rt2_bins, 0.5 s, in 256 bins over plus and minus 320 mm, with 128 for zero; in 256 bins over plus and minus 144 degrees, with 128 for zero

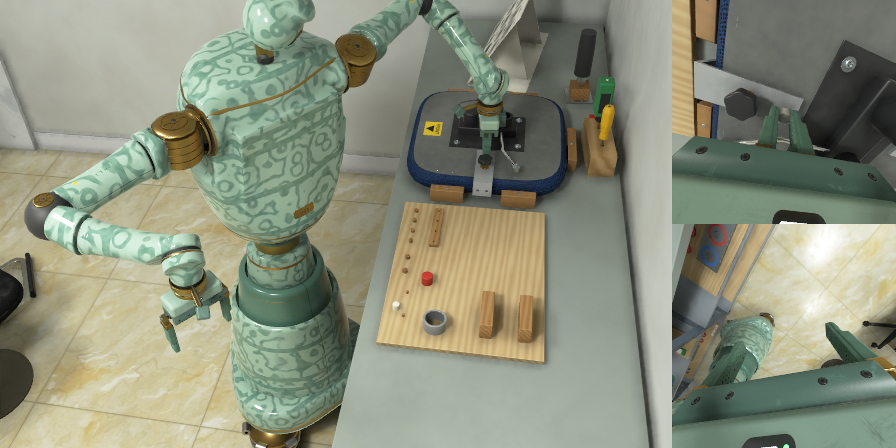R 359 -407 202, -1 0 -100, 0 -100 0, 110. L 222 574 93, 0 0 -100, -72 69 0, 16. Base. Camera 1371 -778 1367, -61 44 -66, 62 78 -6

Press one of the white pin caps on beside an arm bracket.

0 128 128 128 128 128 128 0 128 128 126 128 128 128 254 128 128 128
